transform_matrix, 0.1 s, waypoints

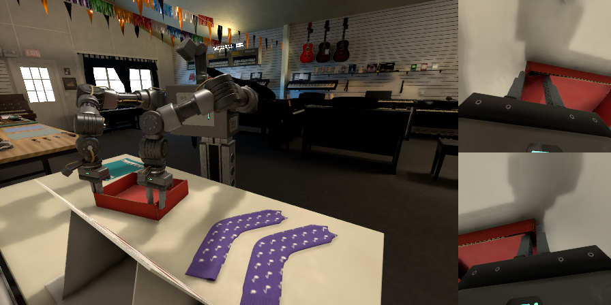R 596 -186 841, 1 -1 -100, 4 -100 1, 9. L 583 91 857, 1 -10 -99, 4 -99 10, 37. Base. Camera 1098 590 1254, -88 -37 -30, -38 92 -2
right matrix: 0.999 0.037 0.008 0.596 0.037 -0.999 -0.005 -0.186 0.007 0.005 -1.000 0.841; gripper: 0.009
left matrix: 0.999 0.037 0.011 0.583 0.038 -0.994 -0.103 0.091 0.007 0.103 -0.995 0.857; gripper: 0.037
base: 0.000 0.000 0.000

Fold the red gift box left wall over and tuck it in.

right matrix: 0.999 0.037 0.003 0.596 0.037 -0.999 0.005 -0.185 0.003 -0.005 -1.000 0.834; gripper: 0.000
left matrix: 0.999 0.038 0.011 0.584 0.039 -0.994 -0.105 0.090 0.007 0.105 -0.994 0.851
base: 0.000 0.000 -0.001
